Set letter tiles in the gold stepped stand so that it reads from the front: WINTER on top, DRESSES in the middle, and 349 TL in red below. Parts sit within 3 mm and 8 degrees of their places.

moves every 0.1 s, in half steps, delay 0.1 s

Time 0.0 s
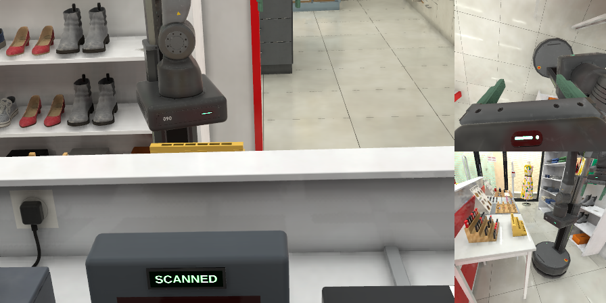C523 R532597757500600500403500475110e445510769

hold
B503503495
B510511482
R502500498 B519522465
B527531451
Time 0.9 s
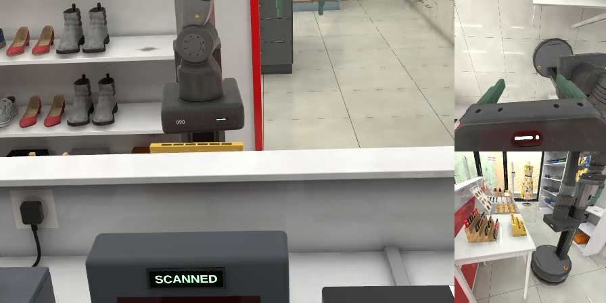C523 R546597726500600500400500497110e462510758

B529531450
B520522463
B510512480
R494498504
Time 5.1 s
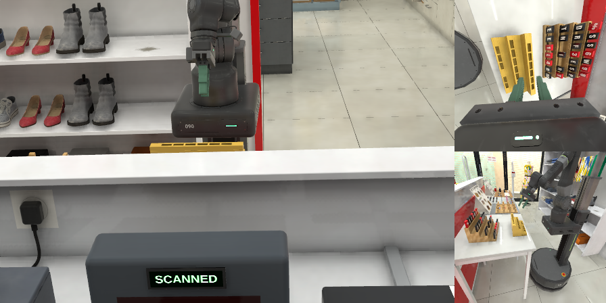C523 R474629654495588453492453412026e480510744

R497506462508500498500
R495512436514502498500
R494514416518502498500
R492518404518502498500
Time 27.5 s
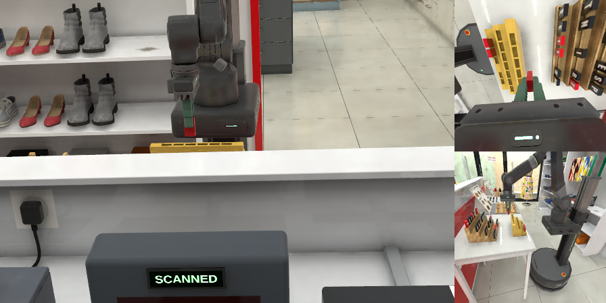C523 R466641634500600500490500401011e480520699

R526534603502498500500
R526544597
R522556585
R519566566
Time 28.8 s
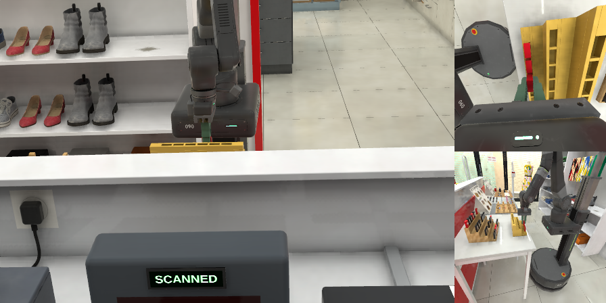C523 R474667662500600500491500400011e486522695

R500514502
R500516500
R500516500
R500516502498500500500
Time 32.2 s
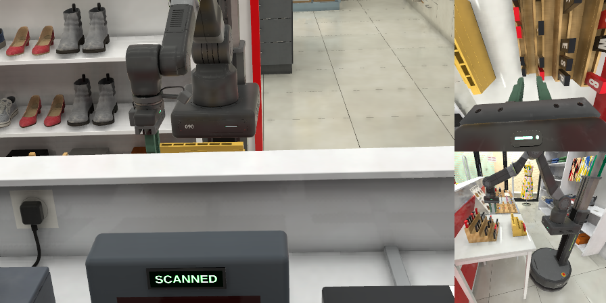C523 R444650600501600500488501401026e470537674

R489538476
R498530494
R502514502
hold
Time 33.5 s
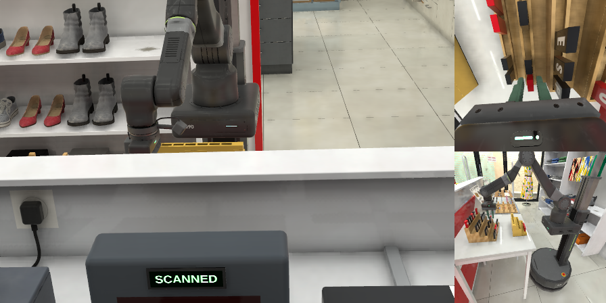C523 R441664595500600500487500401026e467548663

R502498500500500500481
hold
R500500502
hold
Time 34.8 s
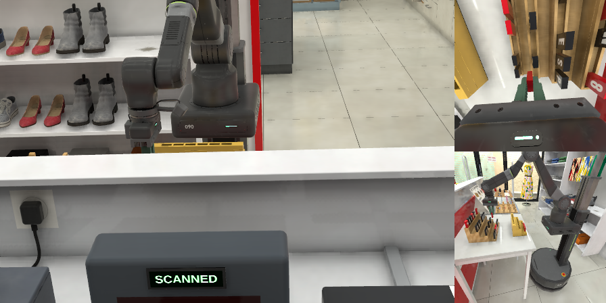C523 R443653600500600500487500401011e469540671

R524464601
R524472605502498500500
R526482607
R526490609500498500500
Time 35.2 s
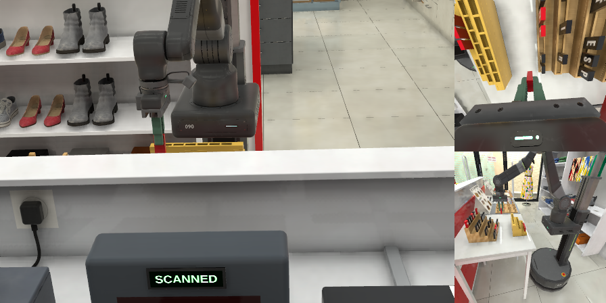C523 R448645621500600500488500401011e472526688

R526500609500498500500
R526508609
R524520605502498500500
R522532599
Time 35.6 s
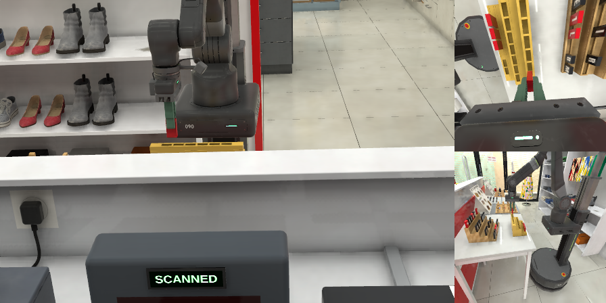C523 R454644644500600499489499401011e476518703

R520552582500498500500
R517566564
R509568536
R504560514
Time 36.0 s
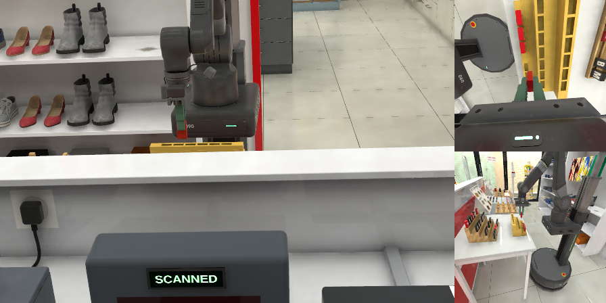C523 R458655662500600499491499400011e477517706

R500548504
R500532502
R500516502
hold
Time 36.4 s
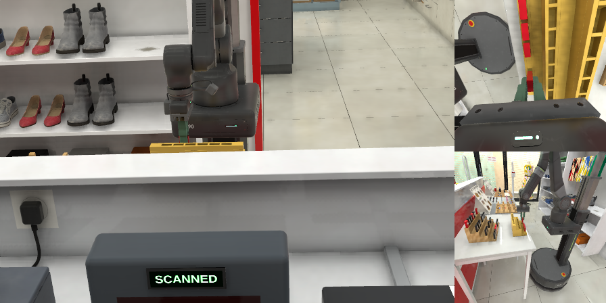C523 R458666663500600500491500400011e477522695

hold
hold
R500506502
R502514502
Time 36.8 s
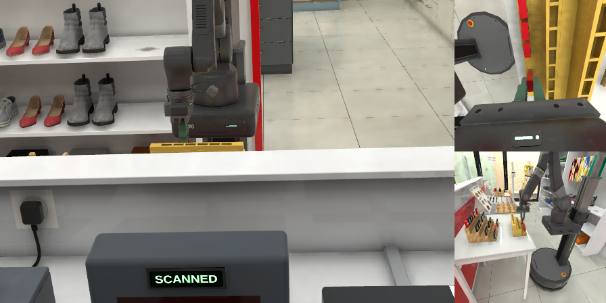C523 R458667663500600500491500400011e477522694

R502516500
R500516500
R500516502
R500516502
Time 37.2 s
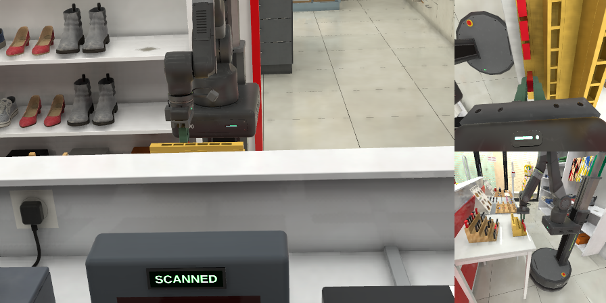C523 R458670663500600500491500400011e476525690

R500510502
hold
hold
R500500502500500500515
hold
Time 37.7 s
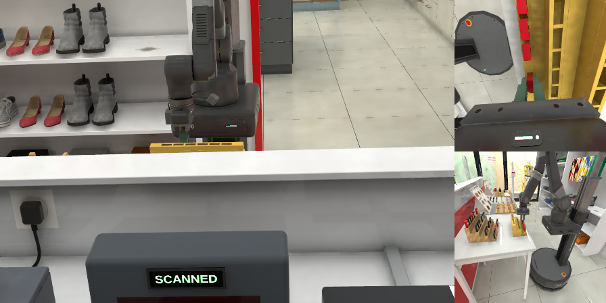C523 R458672663500600500491500400011e476526688

hold
hold
hold
hold
R500496500
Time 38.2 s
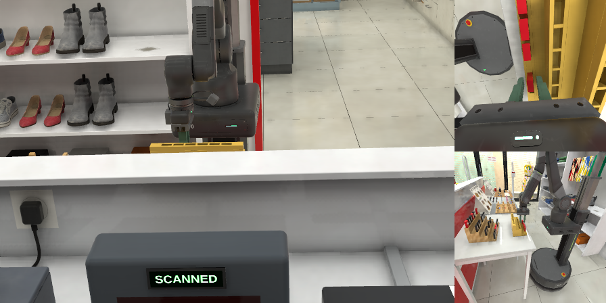C523 R458672663500600500491500400026e476526688

R500480500
R502460500
R502432498
R502414490
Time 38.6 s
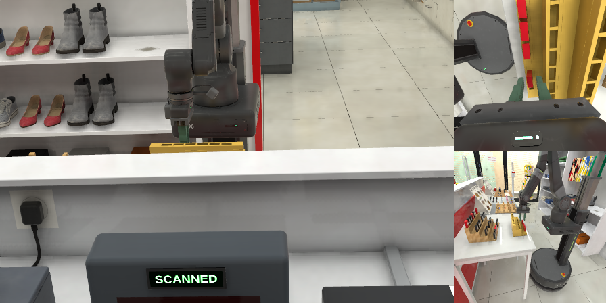C523 R459666663500600500491500400026e477523692

R507418470
R511436448500502500500
R518462422
R520484404502502500500
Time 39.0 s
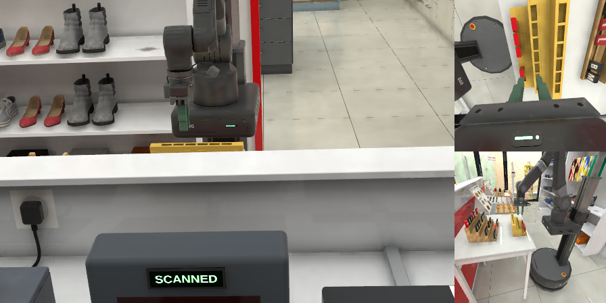C523 R460651655500600499490499401026e478517706

R522500396
R522510396500502500500
R522518398
R522522400498502500500
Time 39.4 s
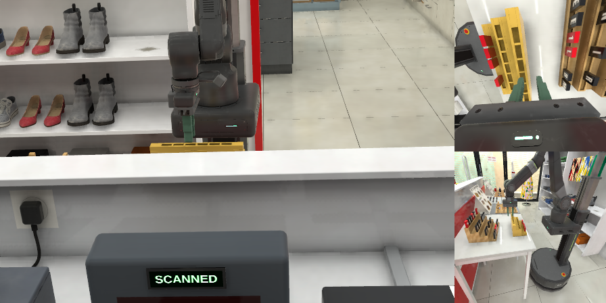C523 R465651632500600501489501401026e480523694

R522526400
R522528402498502500500
R518530416
R513532436
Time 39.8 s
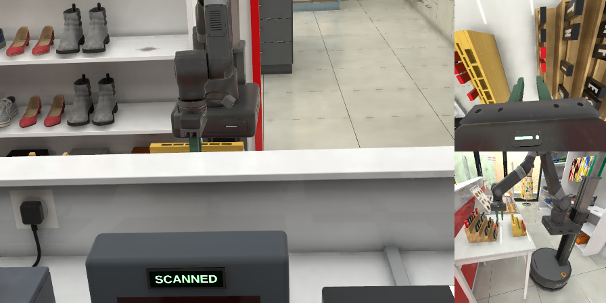C523 R469657611500600500487500401026e482533678

R507536466
R502536488
R500522500
hold
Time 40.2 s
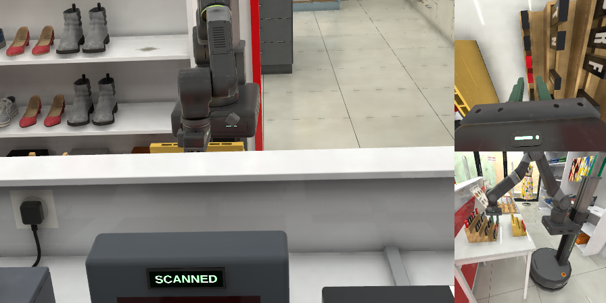C523 R470665604500600500487500401026e483541669

hold
hold
R500514502
R500528502
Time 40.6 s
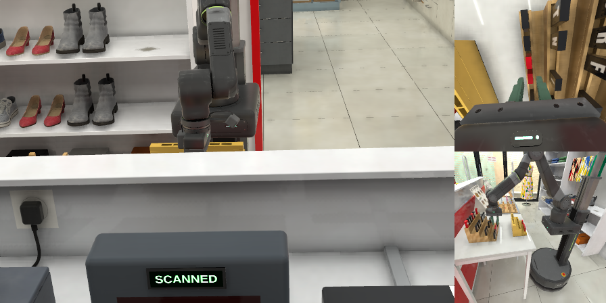C523 R470665604500600500487500401026e484541669

R500534502500502498500
R500530502
R500520502500500500500
hold
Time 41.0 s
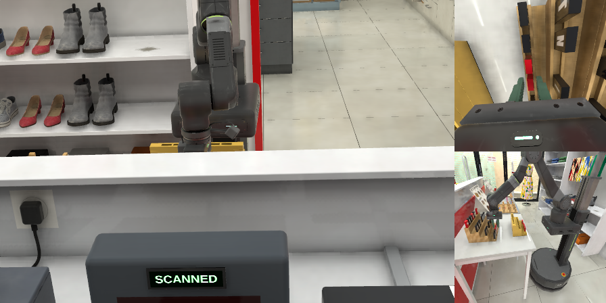C523 R470673604501600500486500401026e483545665

hold
R498498502500500500481
R498498502
R500498502
hold
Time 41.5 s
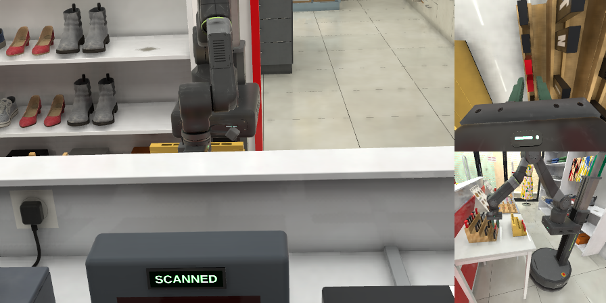C523 R470673604500600500487500401026e483545665

hold
hold
R500496502
R500480502
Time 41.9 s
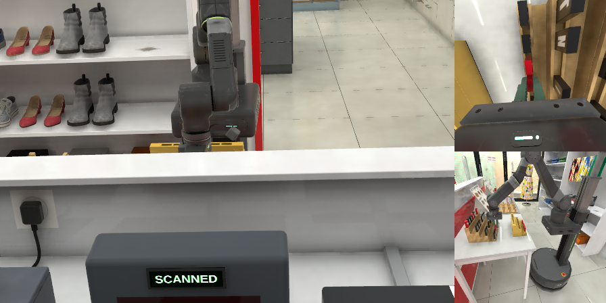C523 R470673604500600500487500401011e484545665

R498458506500500500504
R491436524
R485422544
R479422564500498500500
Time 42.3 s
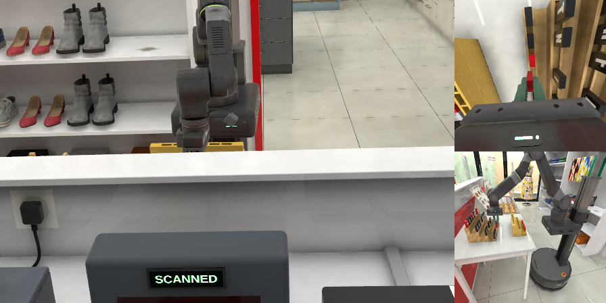C523 R469663607500600500487500401011e483540670

R474430577
R470442587
R468450593500498500500
R466460597
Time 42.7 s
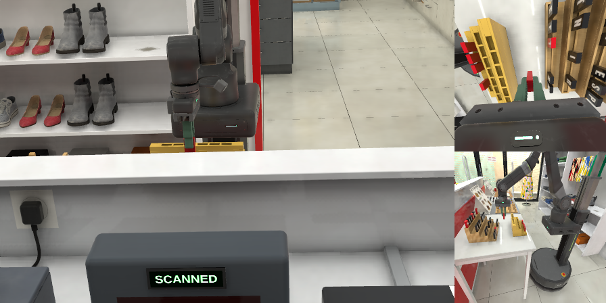C523 R464649624500600500488500401011e480527687

R466468599502498500500
R466480601
R466494603
R468516599500498500500
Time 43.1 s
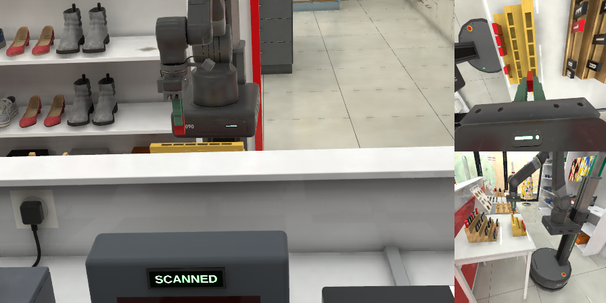C523 R457643645501600500489500401011e477518704

R470538589
R477560567
R485572544502498502500
R494572522
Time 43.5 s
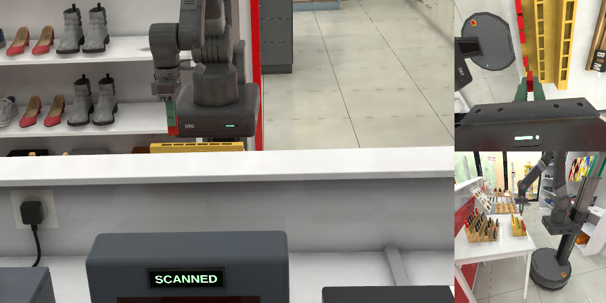C523 R451653662501600500490500400011e474516709

R498564510
R500548504
R500532502
R502514502
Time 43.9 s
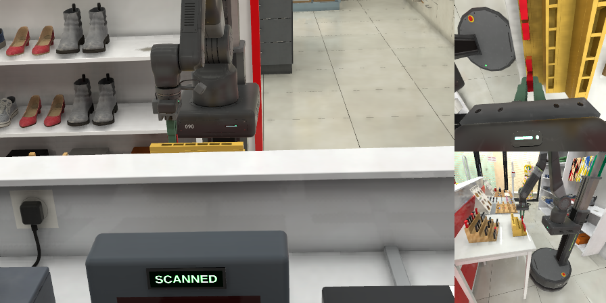C523 R451665664500600501491501400011e472522696

hold
hold
R500500500
hold
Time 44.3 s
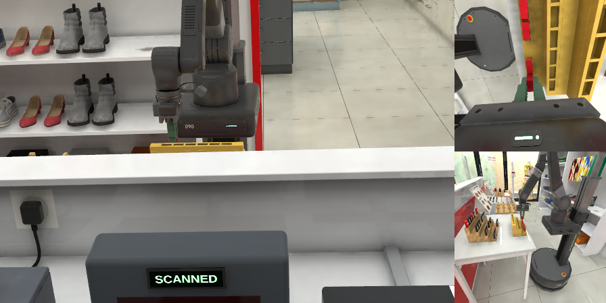C523 R451666664500600500491500400011e472523694

R500506500
R500512500
R500516502
R500516502498500500500
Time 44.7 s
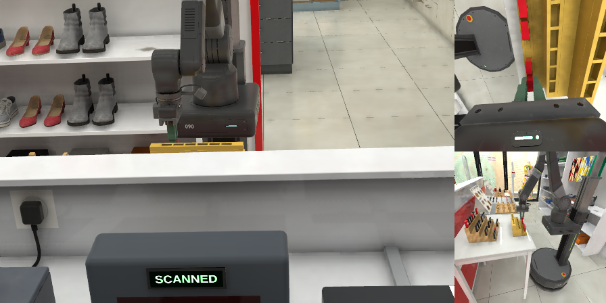C523 R451668664500600500491500400011e472524692

R500518502
R500516502
R500510500
hold
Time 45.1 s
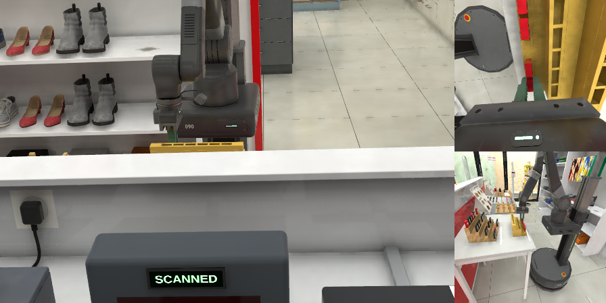C523 R451672664500600500491500400011e471526688

hold
R502500502
hold
R502500502500500500515
R500500502
hold
